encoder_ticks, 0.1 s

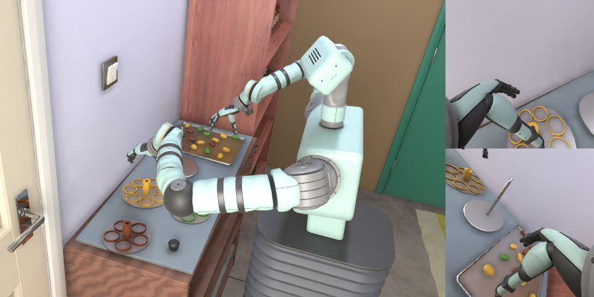R joints 39 106 -49 130 72 -47 68, 420 -363 144, -1 1 -100, 100 7 -1, 81, tips 13 -10 103, 18 89 104, 3 90 105. L joints 76 33 -63 89 64 -74 108, 593 -19 143, 3 -41 -91, -100 -9 1, 81, tips 13 10 103, 18 -89 104, 3 -90 105. Torso joints 243. Base. Camera 94 1142 948, 18 -85 -50, -95 -27 12
2497,3253,1490,3525,2866,1515,2824,81,13,-10,103,18,89,104,3,90,105,2907,2427,1332,3058,2773,1201,3280,81,13,10,103,18,-89,104,3,-90,105,243,0,0,2048

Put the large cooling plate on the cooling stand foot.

2491,3296,1518,3546,2886,1535,2821,81,13,-10,103,18,89,104,3,90,105,2899,2429,1382,3094,2777,1141,3286,81,13,10,103,18,-89,104,3,-90,105,222,0,0,2048
